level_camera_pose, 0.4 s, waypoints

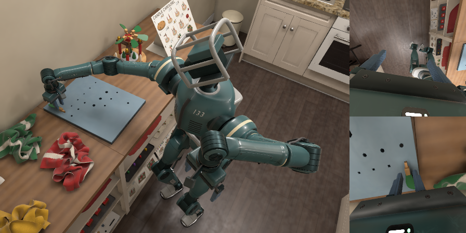R -526 1159 968, 0 100 1, -46 1 -89, 27. L 142 783 373, 0 100 0, -61 0 79, 110. Base. Camera 1232, 6 78 62, 100 -8 0
R368790492500600501454501411027 L535696343500600500439500579110 B500500500

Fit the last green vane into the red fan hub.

R369799493500600500454500411027 L536696343
